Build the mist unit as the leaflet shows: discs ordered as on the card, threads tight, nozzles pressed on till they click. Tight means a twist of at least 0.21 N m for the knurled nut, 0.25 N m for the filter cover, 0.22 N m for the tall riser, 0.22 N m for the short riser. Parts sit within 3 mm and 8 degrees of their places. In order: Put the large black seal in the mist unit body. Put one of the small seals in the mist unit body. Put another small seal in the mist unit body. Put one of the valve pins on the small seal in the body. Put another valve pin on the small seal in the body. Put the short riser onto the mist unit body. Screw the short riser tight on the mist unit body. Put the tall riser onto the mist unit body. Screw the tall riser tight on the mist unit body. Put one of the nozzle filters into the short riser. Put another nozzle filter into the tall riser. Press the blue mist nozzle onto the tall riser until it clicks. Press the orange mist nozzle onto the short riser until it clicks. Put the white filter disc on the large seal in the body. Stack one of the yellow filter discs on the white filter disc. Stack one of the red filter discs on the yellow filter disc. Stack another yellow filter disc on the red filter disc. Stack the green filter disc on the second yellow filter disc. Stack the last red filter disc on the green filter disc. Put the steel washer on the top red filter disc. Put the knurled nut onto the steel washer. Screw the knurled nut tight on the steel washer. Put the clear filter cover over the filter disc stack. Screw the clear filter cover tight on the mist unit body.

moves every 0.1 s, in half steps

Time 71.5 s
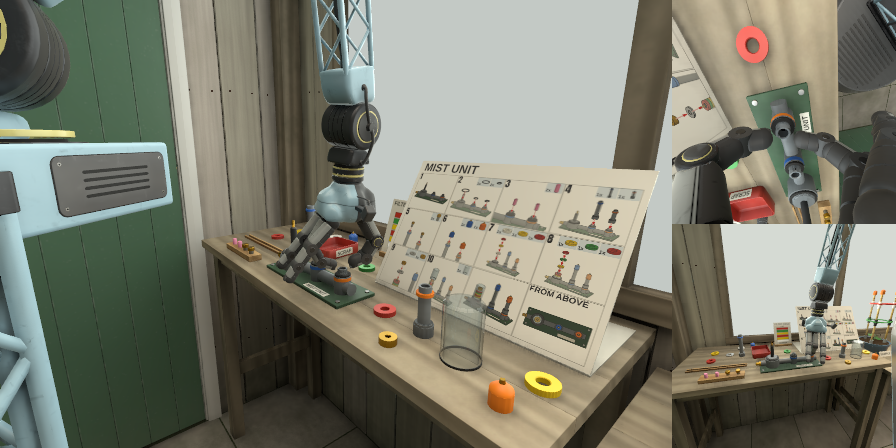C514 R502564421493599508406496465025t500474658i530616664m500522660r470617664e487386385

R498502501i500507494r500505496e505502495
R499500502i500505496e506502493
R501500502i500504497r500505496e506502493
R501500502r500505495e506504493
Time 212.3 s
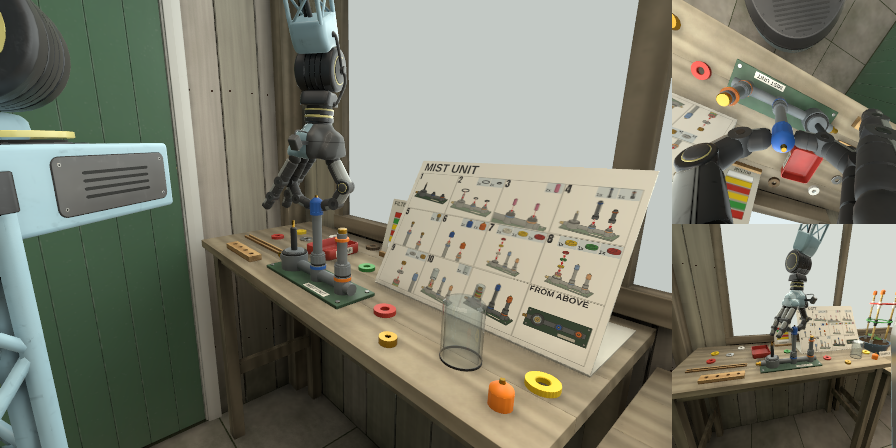C514 R488537439494600501413494549025t500473657i530607671m500522660r470600674e470372380

Rt500499499m500500499
Rm500500499
Rt500495500i500501499m500504499r500501499
Rt500492500i500508494m500509499r500513492
Rt500493501i500511492m500509500r500515491
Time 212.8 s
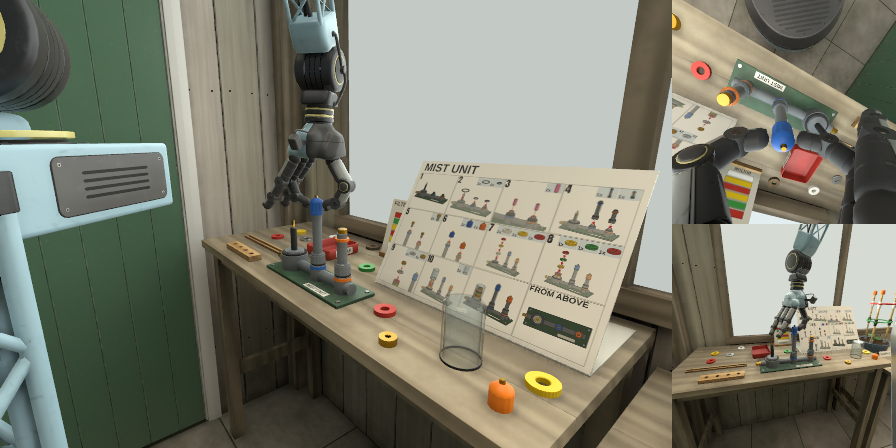C514 R488537439494600501413494549036t500468657i530608670m500528659r470606671e470372379

Rt500497501i500511492m500505501r500515490
Rt500500501r500511492
Ri500509492r500508493
Ri500506494r500508493
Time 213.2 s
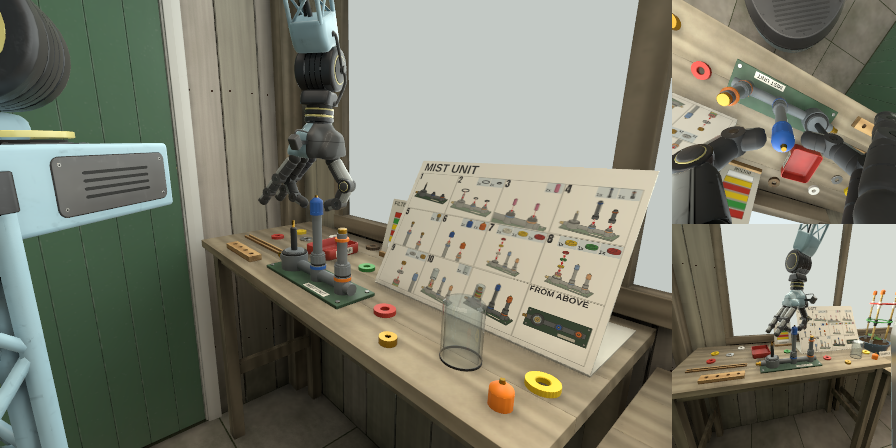C514 R488537439494600501413494549041t500467658i530620661m500531660r470620661e470372379

Ri500506494
Ri500504497
hold
R500492500
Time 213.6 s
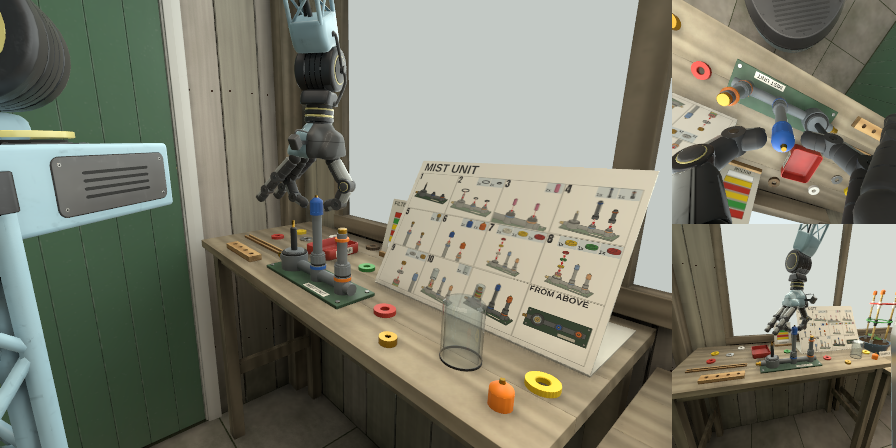C514 R488537439494600501413494549041t500467658i530625657m500531660r470624657e470372379

R500480500
R501460498
R501438496
R512432476
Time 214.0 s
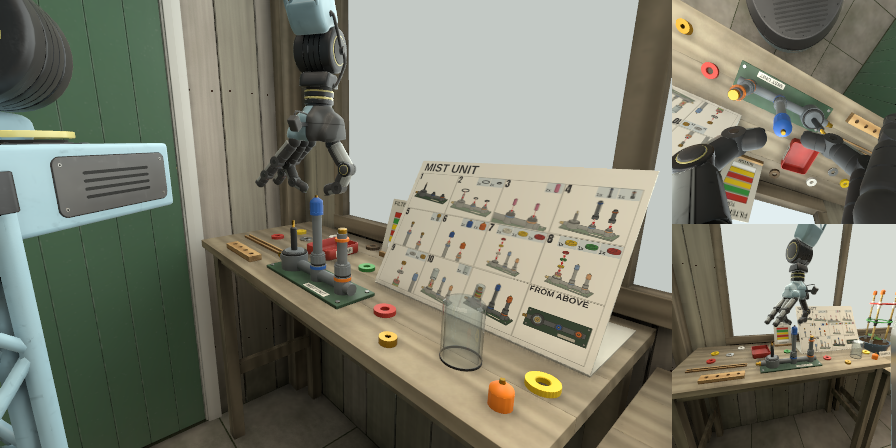C514 R489526438494600501413495548041t500467658i530625657m500531660r470624657e464367375

R533440447500498500500
R548470422
R556508407501496498500
R558534404503496497500
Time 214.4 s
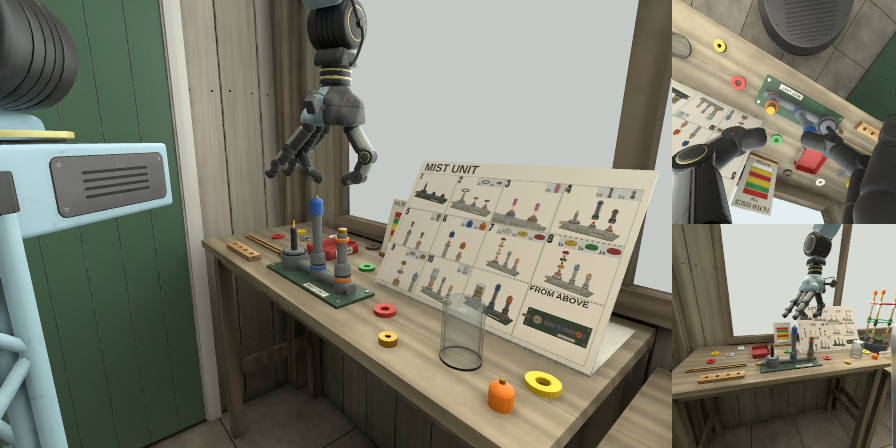C514 R499523421495600502411495546041t500467658i530625657m500531660r470624657e460363363

R558540404503496497500
R559540402501494496500
R557540403501494496500
R557542403501496496500
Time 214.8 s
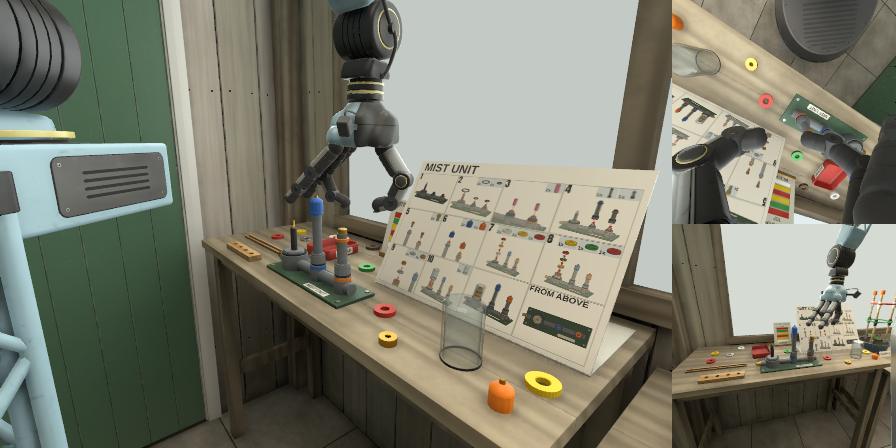C514 R512532400497600504410496542041t500467658i530625657m500531660r470624657e468366354

R557540403501496496500
R556540405503494495500
R557540403503494495500
R557540403502496494500
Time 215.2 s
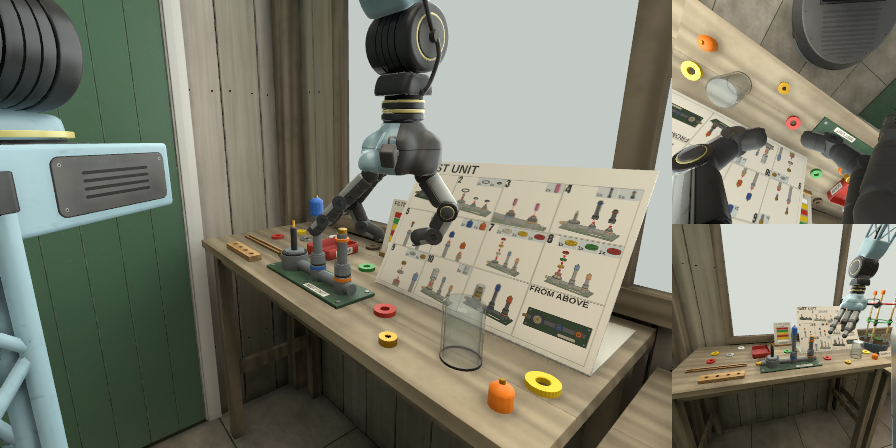C514 R524541379499600506408497538041t500467658i530625657m500531660r470624657e477371342

R558540404501496496500
R558540404501494496500
R557540403501494496500
R555538409501496496500
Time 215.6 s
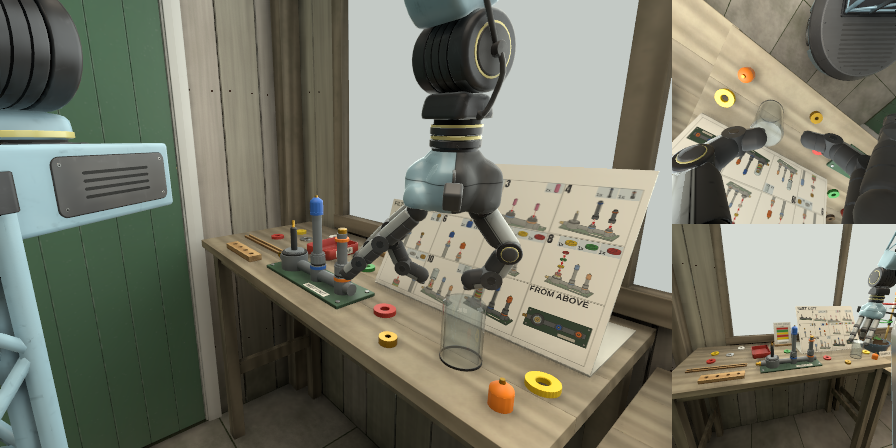C514 R537549358501600507406498534041t500467658i530625657m500531660r470624657e485379327

R552536414501498496500
R545536425501498496500
R537540439
R525544459
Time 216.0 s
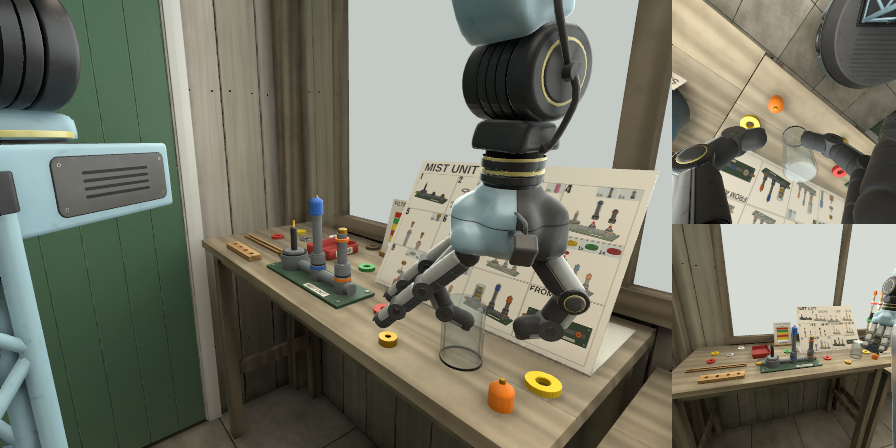C514 R546558343502600508406499533041t500467658i530625657m500531660r470624657e491388314

R512546478
R504538493
R500526500
R500514500
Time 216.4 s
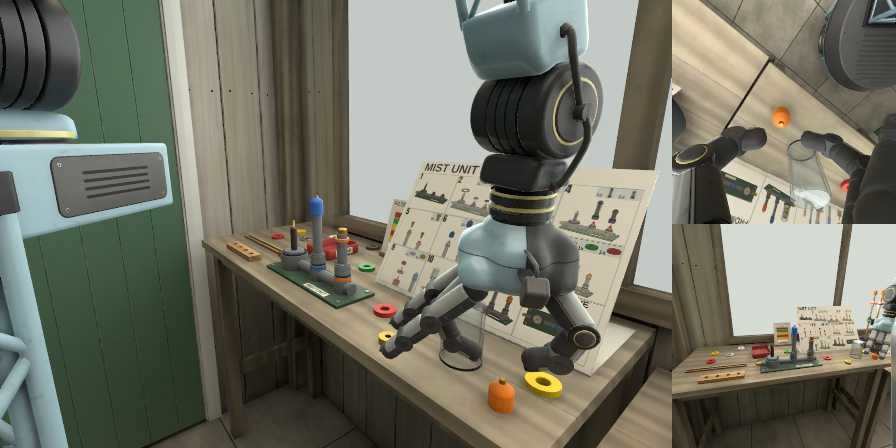C514 R547565341503600508406500533041t500467658i530625657m500531660r470624657e497394313

hold
R500500500
hold
hold
hold
